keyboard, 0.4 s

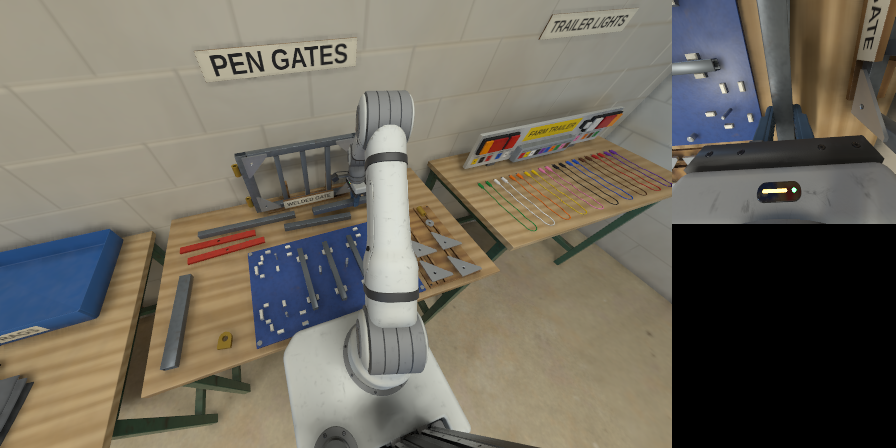R 79 683 682, 0 100 0, -31 0 95, 25. Base. Camera 776, 0 78 63, 100 0 0

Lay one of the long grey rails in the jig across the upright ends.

> a78 s77 x25
